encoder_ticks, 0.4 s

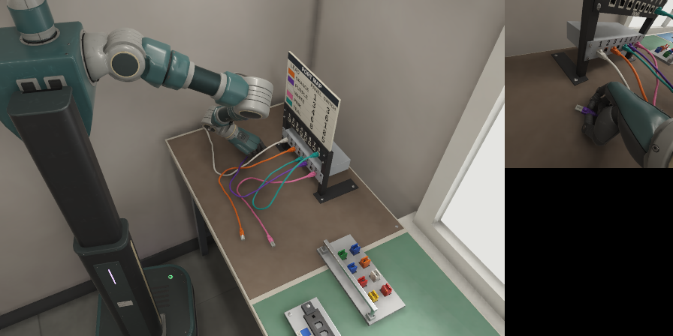R joints -7 64 -44 93 -163 80 2, 268 -511 819, 32 -26 -91, -62 -78 0, 2, tips 16 35 106, 19 58 108, 6 45 63, -10 42 57, -22 42 51. Torso joints 881. Base. Camera -835 -306 1908, 67 -12 -73, -18 -98 0
1971,2776,1545,3108,191,2955,2066,2,16,35,106,19,58,108,6,45,63,-10,42,57,-22,42,51,881,0,0,2048

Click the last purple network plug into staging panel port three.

1971,2777,1545,3110,194,2957,2066,0,20,55,93,22,40,95,6,45,63,-10,42,57,-22,42,51,881,0,0,2048
